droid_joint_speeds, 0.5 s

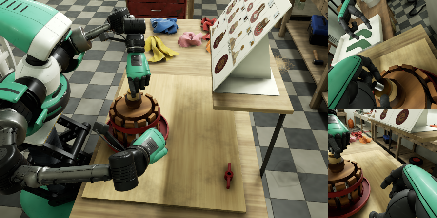R joints 127 64 -96 61 151 -92 -29, 537 -330 241, -31 53 -79, 68 70 20, 32, tips 15 14 124, 15 79 126, 6 44 74, -10 41 66, -21 39 60. L joints 125 21 -79 88 114 -70 -1, 466 -99 234, -6 -4 -100, -26 96 -2, 17, tips 17 -24 106, 17 -69 107, 6 -45 65, -10 -42 57, -21 -41 52. Torso joints 153. Base. Camera 658 -841 826, -9 75 -66, 99 11 -1

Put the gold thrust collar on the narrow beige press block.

[0.02, -0.03, 0.00, -0.01, -0.06, 0.11, 0.11, 0.74, 0.000, 0.009, -0.001, 0.000, -0.007, -0.001, 0.000, 0.000, 0.000, 0.000, 0.000, 0.000, 0.000, 0.000, 0.000, 0.00, 0.00, 0.00, 0.00, 0.00, 0.00, 0.00, 0.82, 0.001, 0.005, 0.003, 0.000, -0.008, 0.002, 0.000, 0.000, 0.000, 0.000, 0.000, 0.000, 0.000, 0.000, 0.000, 0.000, 0.000, 0.000, 0.000]
